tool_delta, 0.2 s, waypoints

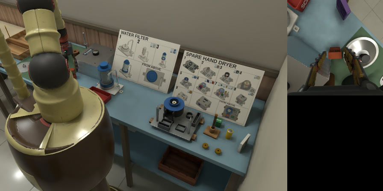R -491 895 1259, 0 100 1, -98 0 -22, 66. Base. Camera 969, -1 67 74, 100 2 0

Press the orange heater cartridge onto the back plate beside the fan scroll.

R500500505500500499470 B500501500
